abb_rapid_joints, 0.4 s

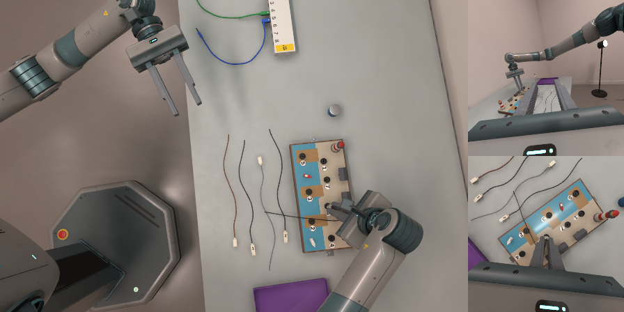R joints 49 62 -37 75 -98 98 -82, 597 -563 56, 1 25 -97, 100 -6 0, 10. L joints 50 5 -32 77 -66 88 -65, 570 -126 242, -47 -88 -9, -88 47 -5, 45. Torso joints 726. Camera 449 -342 1010, 11 8 -99, 58 -82 0
T_ROB_R: MoveAbsJ [49.0,61.7,-36.9,74.6,-97.7,97.7,-82.2], vmax, fine, tool0;
T_ROB_R: g_MoveTo 9.8;
T_ROB_L: MoveAbsJ [50.1,5.1,-31.6,76.7,-66.5,87.8,-65.0], vmax, fine, tool0;
T_ROB_L: g_MoveTo 44.8;
Set_torso [725.9];

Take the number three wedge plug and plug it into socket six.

T_ROB_R: MoveAbsJ [48.3,61.3,-37.1,73.9,-98.0,96.6,-82.8], vmax, fine, tool0;
T_ROB_R: g_MoveTo 0.3;
T_ROB_L: MoveAbsJ [50.2,5.0,-31.6,76.4,-66.5,87.8,-65.2], vmax, fine, tool0;
